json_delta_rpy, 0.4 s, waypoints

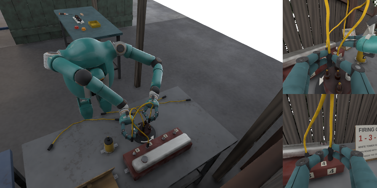R 658 12 154, 97 -20 -16, -20 -98 6, 7, tips 0 -11 144, 12 13 146, -12 14 146. L 595 174 157, 74 -66 -14, -67 -74 -6, 8, tips 0 12 144, 12 -13 145, -12 -14 146. Base. Camera 1148 -280 1006, -61 42 -67, 51 86 6

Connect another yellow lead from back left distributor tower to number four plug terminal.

{"right": {"position": {"x": 54.0, "y": -8.7, "z": -13.1}, "rotation": {"roll": -0.2, "pitch": 0.8, "yaw": 2.1}, "grip": 0.00, "thumb": {"thumb_x": 0.0, "thumb_y": 23.8, "thumb_z": -13.0}, "index": {"index_x": 0.0, "index_y": -21.0, "index_z": -10.0}, "middle": {"middle_x": 0.0, "middle_y": -21.9, "middle_z": -10.0}}, "left": {"position": {"x": 11.2, "y": 0.9, "z": -10.1}, "rotation": {"roll": 0.0, "pitch": 0.0, "yaw": 1.0}, "grip": 0.00, "thumb": {"thumb_x": 0.0, "thumb_y": -16.1, "thumb_z": -7.5}, "index": {"index_x": 0.0, "index_y": 13.0, "index_z": -5.3}, "middle": {"middle_x": 0.0, "middle_y": 14.9, "middle_z": -6.1}}, "base": {"forward": -0.2, "left": 0.0, "turn_left": 0.0}}
